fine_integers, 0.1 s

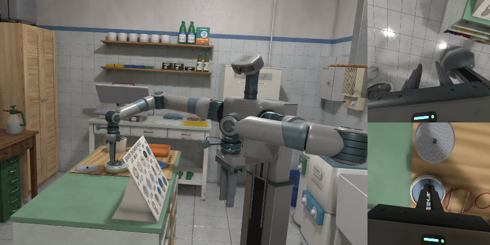R 583 -542 66, 0 0 -100, -53 -85 0, 10. L 437 393 201, 0 0 -100, -17 -99 0, 44. Base. Camera 1033 1199 640, -45 -87 -18, -89 45 5
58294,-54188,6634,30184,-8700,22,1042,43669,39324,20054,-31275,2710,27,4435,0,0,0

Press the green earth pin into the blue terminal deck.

58180,-54110,6343,30193,-8693,5,2042,43680,39328,20026,-31269,2710,45,4435,-5,4,1
